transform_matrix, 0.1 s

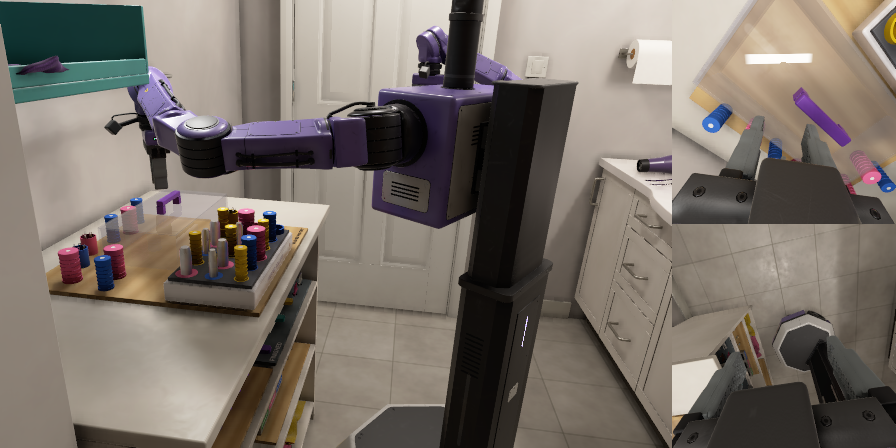R 353 -372 1062, 0 0 -100, -83 -55 0, 94. L 585 379 945, -1 -1 -100, -92 39 1, 45. Camera -467 946 1266, 62 -70 -34, -74 -67 4
right matrix: 0.551 -0.834 0.001 0.353 -0.834 -0.551 0.000 -0.372 0.000 -0.001 -1.000 1.062; gripper: 0.094
left matrix: -0.393 -0.920 -0.012 0.585 -0.919 0.393 -0.009 0.379 0.013 0.007 -1.000 0.945; gripper: 0.045

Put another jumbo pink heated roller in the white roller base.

right matrix: 0.550 -0.835 0.000 0.353 -0.835 -0.550 0.001 -0.372 -0.001 0.000 -1.000 1.062
left matrix: -0.316 -0.949 0.000 0.618 -0.949 0.316 0.003 0.438 -0.003 0.001 -1.000 0.925
